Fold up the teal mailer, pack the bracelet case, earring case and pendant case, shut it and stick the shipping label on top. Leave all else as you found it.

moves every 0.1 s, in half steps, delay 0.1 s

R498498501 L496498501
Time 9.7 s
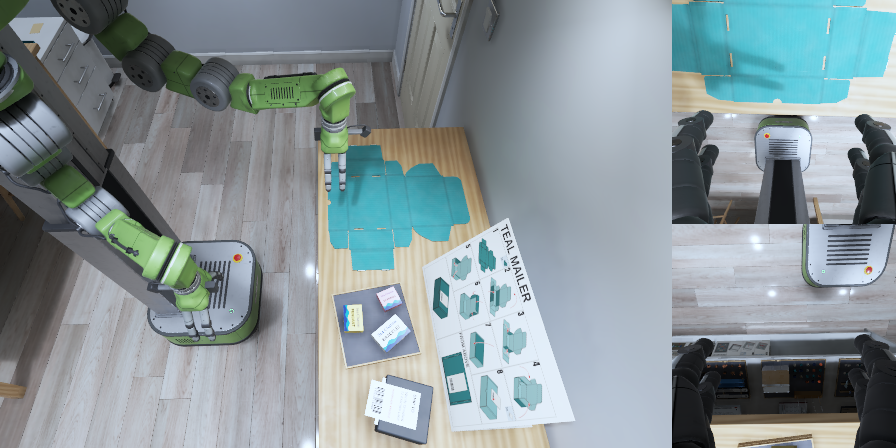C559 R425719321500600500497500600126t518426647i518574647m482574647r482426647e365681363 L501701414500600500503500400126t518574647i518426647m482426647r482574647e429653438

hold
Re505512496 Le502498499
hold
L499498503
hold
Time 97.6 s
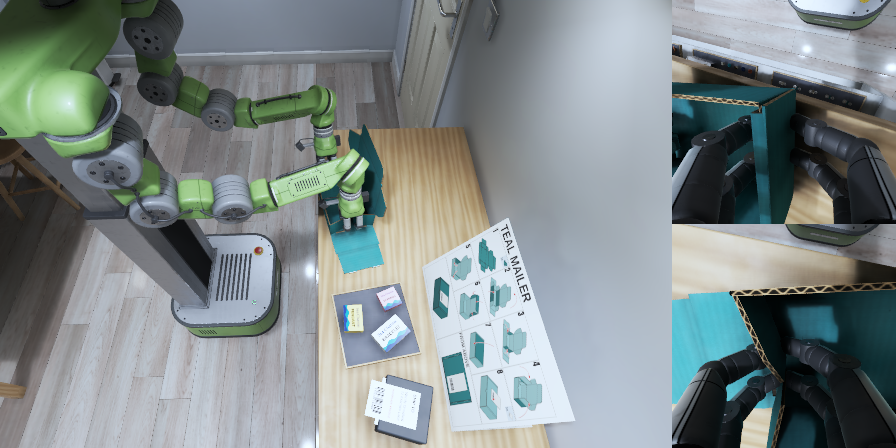C559 R512749396502600494477506597000t518491646i518503645m482505645r482492646e437692380 L495747442507594467479534592005t519511643i518490643m482491643r482512644e415699466

Lt500484492i500525486m500523487r500473485
L499500496507498502500t500483491i500526485m500524486r500472484
L494504494521496506500i500527484m500525485r500471483
L493506492527498505500
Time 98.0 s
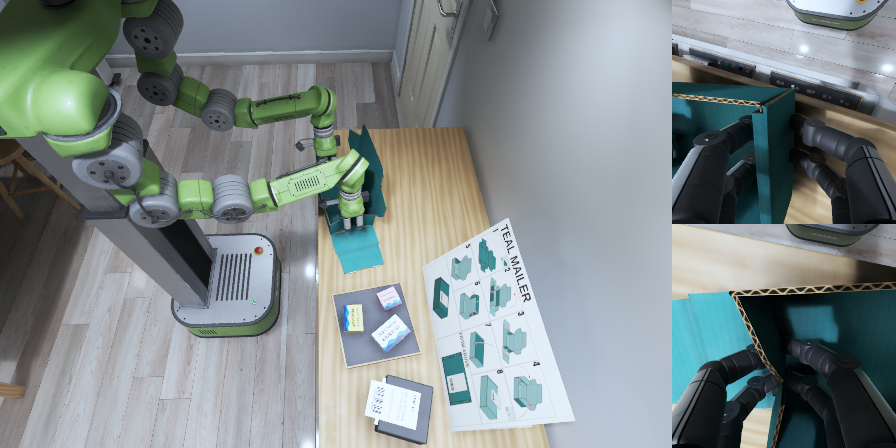C559 R512749396502600494477506597000t518491646i518503645m482505645r482492646e437692380 L495747442507595471478530593004t519510644i518490643m482491643r482511644e415699466

L496506493525500506500
L497508497510500503500
L496508499487500498500t500482490i500525486m500524487
L495508504471500495500
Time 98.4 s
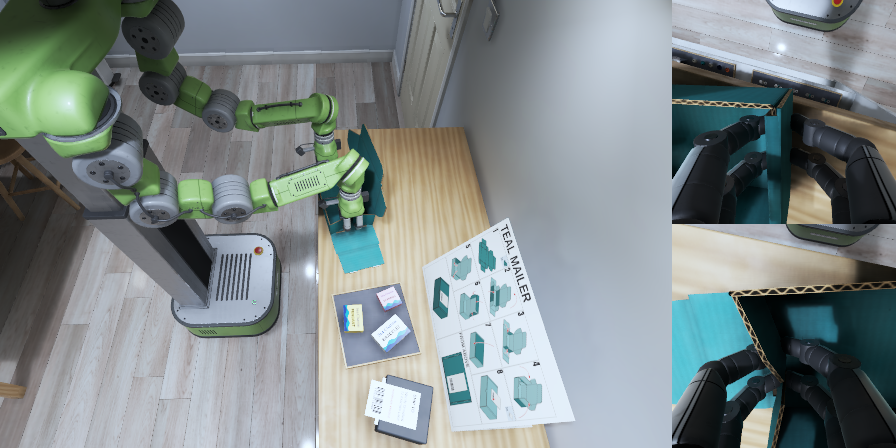C559 R512749396502600494477506597000t517491646i518503645m482505645r482492646e437692380 L495747441504598482476518595004t519511644i518491642m482492642r482511644e417697463

L495508504466500493500
L495508504468500492500
L495508504468500492500
L496508501477502495500t500484491i500528483m500527484
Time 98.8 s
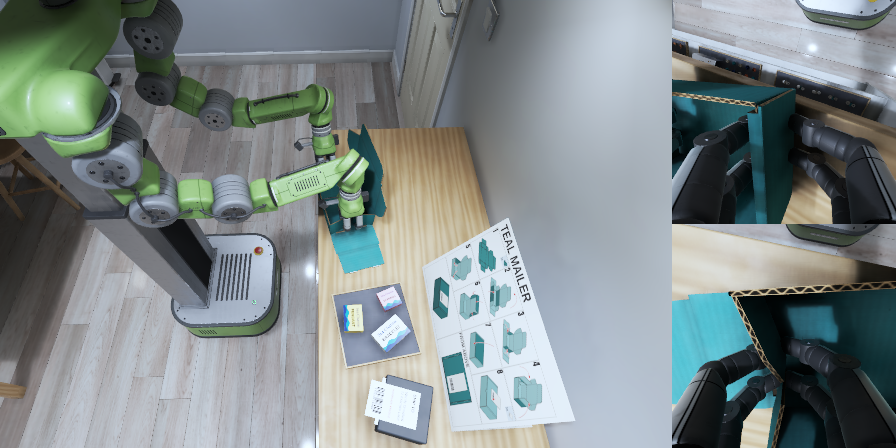C559 R512749396502600494477506597000t517491646i518503645m482505645r482492646e437692380 L494747442510592462477540589005t518509643i518489644m482490644r482511643e413700467

L497506499487502498500
L497506497t500485492i500530481m500529482r500473485
hold
hold
Rt501519490i500475485m500476486r500526485 L496504493512502504500
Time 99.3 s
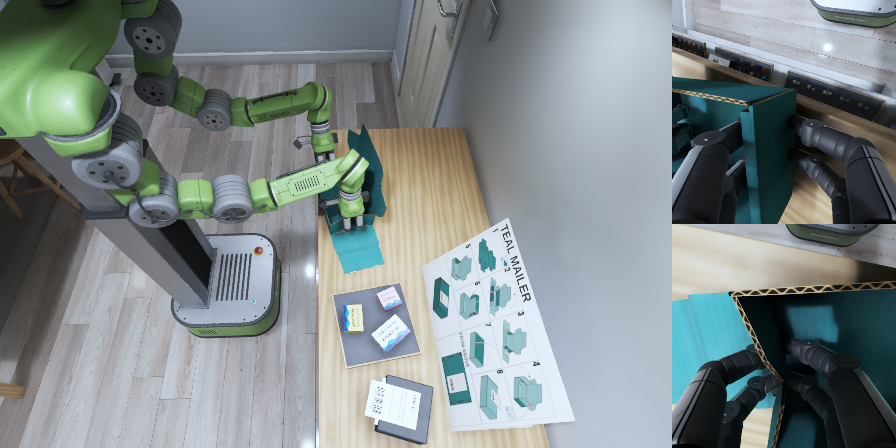C559 R512749396502600494477506597000t517491646i518503645m482505645r482492646e437692380 L494747442512589455478546586005t518509643i518488644m482489645r482511643e411701468

R491522499t500506498i500492497m500492497r500508497 L495504491526502508500
R491512499505500502500t500499500i500501500m500501500r500499500 L495502491531500511500
R493502498508500504500t500499500m500501500r500499500 L495502491530500509500
R494490496510498503500t500498500i500502500m500501500r500499500 L496502493521500506500t500484492i500528483m500527484
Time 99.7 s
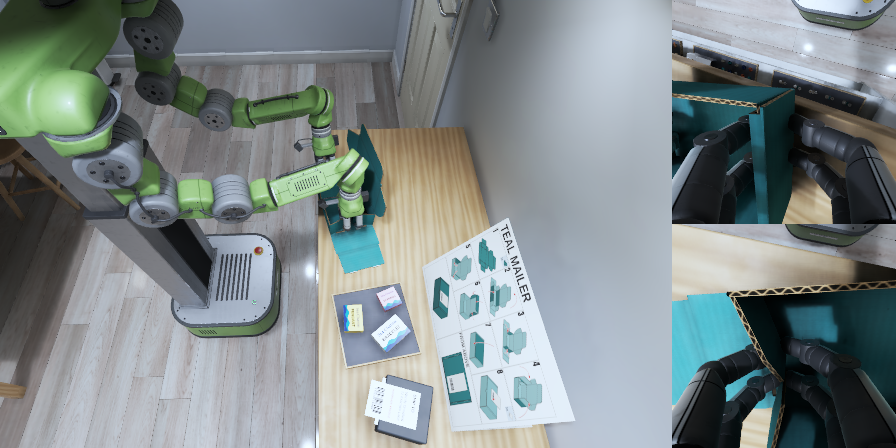C559 R512749397501600495476505597000t517490646i518504646m482506645r482491646e437692380 L494747442508595469476532592004t518510643i518490643m482490644r482511643e413699466

R494474496509498501500t500498500i500502500m500502500r500498500
R496444499506498500500t501494500i500509500m500508500r500494500 Li500526485m500525486
R496420501507500502500t501487500i500516501m500516501r500487500
R499410504509500501500t501488500i500516501r500488500
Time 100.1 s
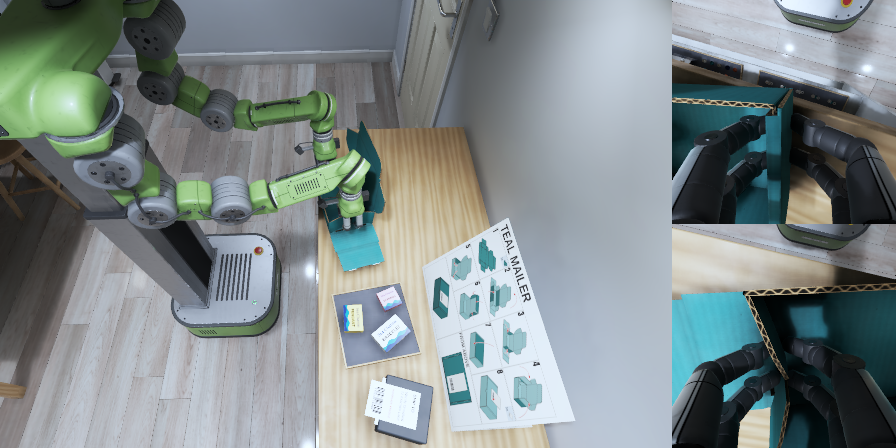C559 R511745396500600500475500597004t517487646i518507646m482508646r482488646e436690378 L494747441505598479475522594004t518511644i518491642m482492643r482511643e415698464

R501420508513500502500
R501446521522500503500t500498500
R501474529528500503500t500501500m500502500
R503490535532500502500
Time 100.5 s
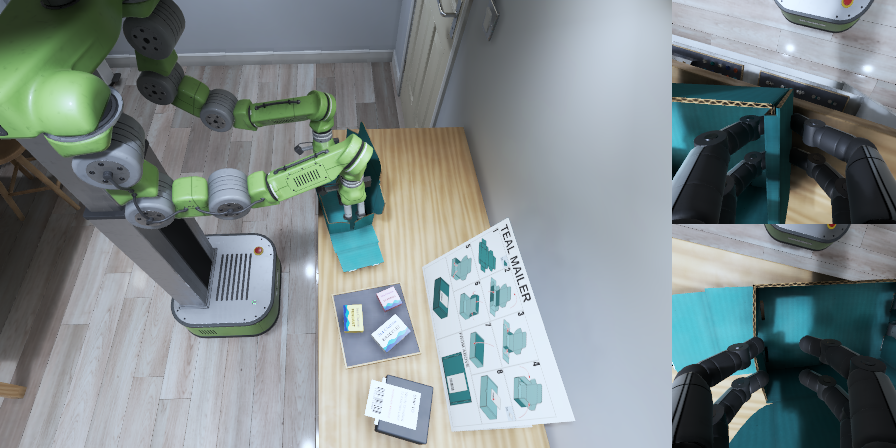C559 R511728399499599511475489596033t518474646i518523647m482523647r482476646e438682377 L494747441505597478476522594004t518511644i518491642m482491643r482511643e415698464

R504492537534500499500
R503492535534500499500
R503492533532500500500
R501496521521500499500
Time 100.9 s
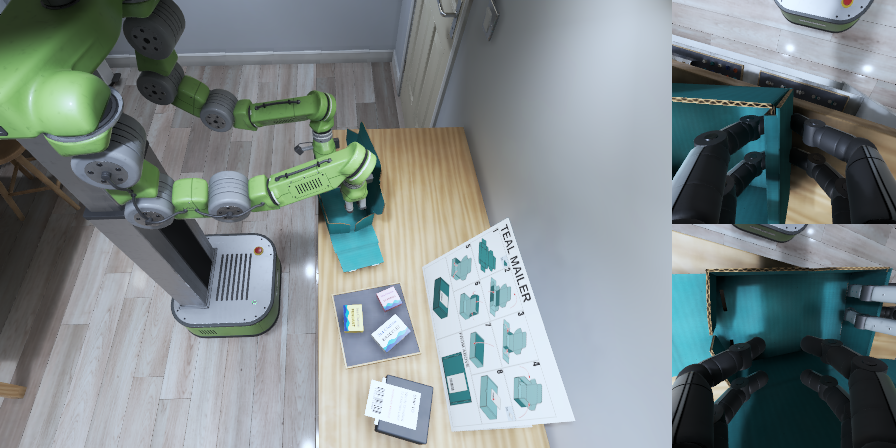C559 R512726407499594533475467591032t518476646i518524647m482524647r482476646e438683375 L494747441505597478476522594004t518511644i518491642m482491643r482511643e415698464

Lt500482491i500525486m500524487r500472484
hold
hold
hold
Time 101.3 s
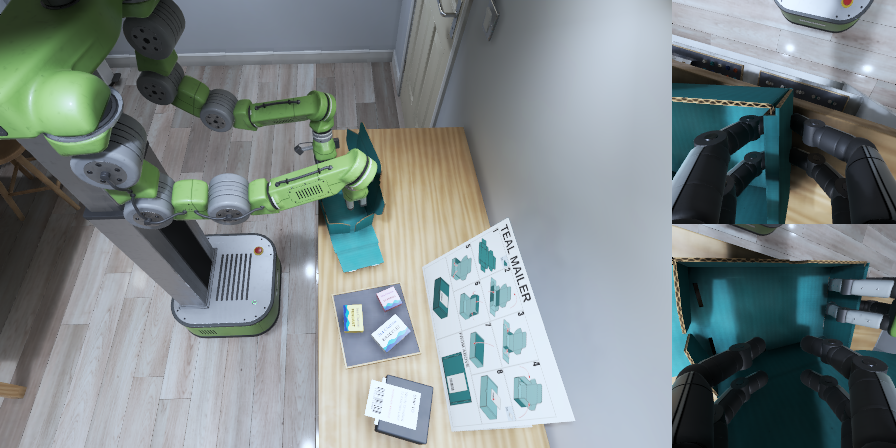C559 R513725410499591542475459588032t518476646i518524647m482524647r482476646e438683374 L494747441505597478476522594004t518511644i518491643m482491643r482511643e415698464

hold
R494500500
hold
R496500501
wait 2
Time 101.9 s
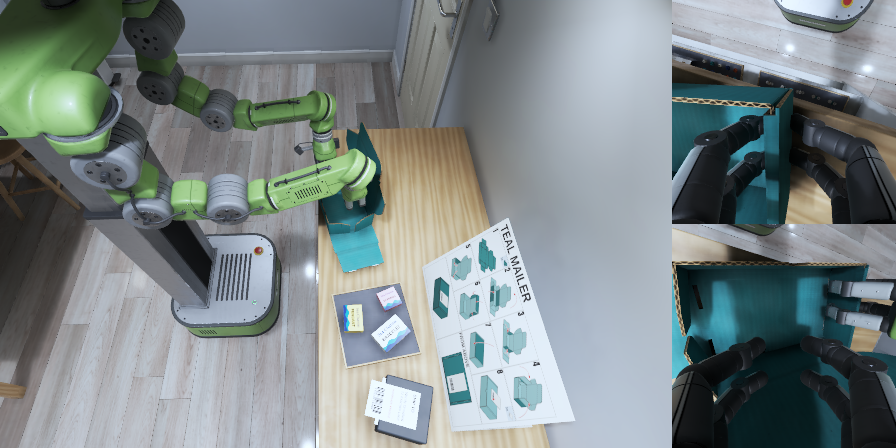C559 R512725410499591542475459588032t518476646i518524647m482524647r482476646e438684374 L494747441505597478476522594004t518511644i518491643m482491643r482511643e415698464

R498500520511506502500t500502500i500497500m500497500r500502500
R497500541523512507500t500505500i500495500m500495500r500504500
R497500552530514507500i500495500m500495500
R497500552530514507500t500504500i500495500m500495500r500504500
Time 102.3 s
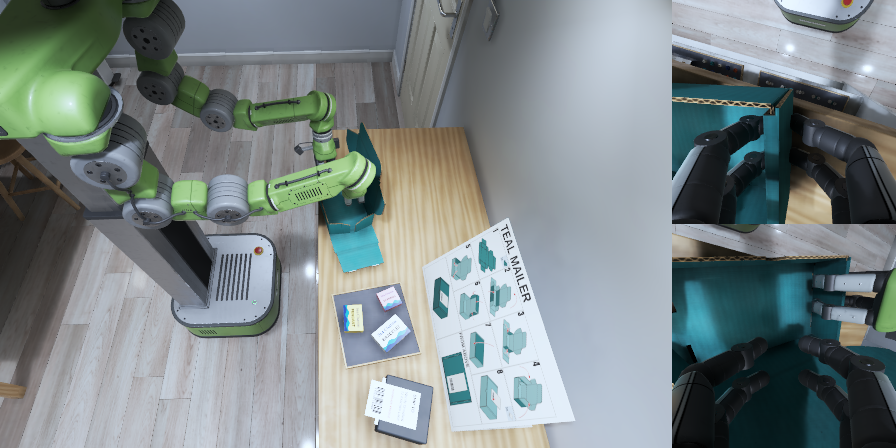C559 R512725416499586551481450584026t518479646i518521647m482521647r482478646e437684374 L494747441505597478476522594004t518511644i518491643m482491643r482511643e415698464

R497500552529514505500t500504500i500495500m500495500r500504500
R495502553530516507500t500504500i500495500m500495500r500504500
R495504553530516507500t500504500i500495500m500495500r500504500
R493504555529514505500t500504500i500495500m500495500r500504500
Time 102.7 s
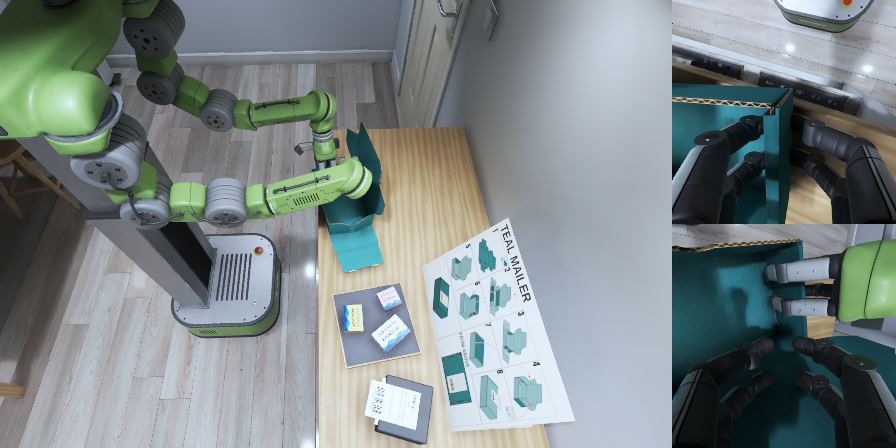C559 R512725427501574567493433574016t518484646i518515647m482516647r482482646e435687374 L494747441505597478476522594004t518510644i518491643m482491643r482511643e415698464

R488516565522510503500t500504500i500495500m500495500r500504500
R480528572t500504500i500495500m500495500r500504500
R482526559504502501500t500504500i500495500m500495500r500504500
R488520538t500504500i500495500m500495500r500504500
